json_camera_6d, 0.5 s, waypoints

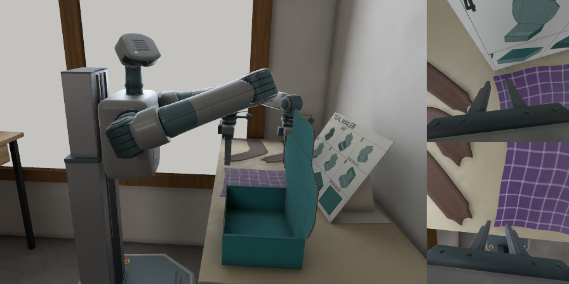R 63 80 1384, -2 96 29, -11 29 -95, 42. L 313 91 1359, -1 96 29, -11 29 -95, 42. Base. Camera 1324, 1 -96 -29
{"right": {"position": [0.063, 0.080, 1.384], "rotation": [0.994, 0.046, -0.099, -0.108, 0.289, -0.951], "gripper": 0.042}, "left": {"position": [0.313, 0.091, 1.359], "rotation": [0.994, 0.043, -0.103, -0.111, 0.289, -0.951], "gripper": 0.042}, "base": [0.000, 0.000, 0.000]}

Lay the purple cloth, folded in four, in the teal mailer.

{"right": {"position": [0.062, 0.112, 1.392], "rotation": [0.994, 0.046, -0.099, -0.108, 0.289, -0.951], "gripper": 0.042}, "left": {"position": [0.312, 0.123, 1.368], "rotation": [0.994, 0.042, -0.102, -0.110, 0.288, -0.951], "gripper": 0.042}, "base": [0.000, 0.000, 0.000]}
